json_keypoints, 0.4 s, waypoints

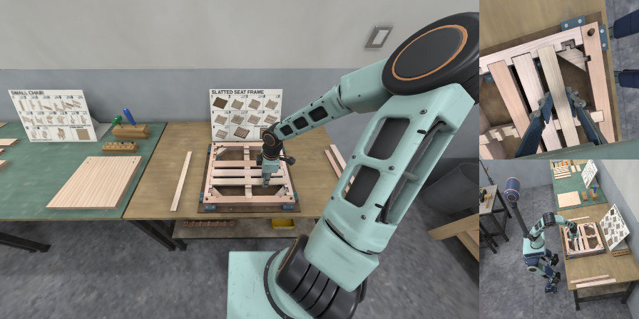R 419 17 64, 4 0 -100, -100 -1 -4, 33. Base. Head 0 49. Camera -1 135 688, 66 0 -75, 0 -100 0
{"arm": {"points": [414.4, 16.9, 184.3, 445.6, 17.4, 65.4, 392.6, 17.0, 63.3]}, "base": [0.0, 0.0, 0.000], "head": [-0.001, 0.851]}

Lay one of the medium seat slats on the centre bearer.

{"arm": {"points": [420.4, 17.9, 178.7, 443.0, 18.4, 58.8, 398.8, 18.0, 58.6]}, "base": [-0.1, 0.2, 0.000], "head": [-0.001, 0.849]}
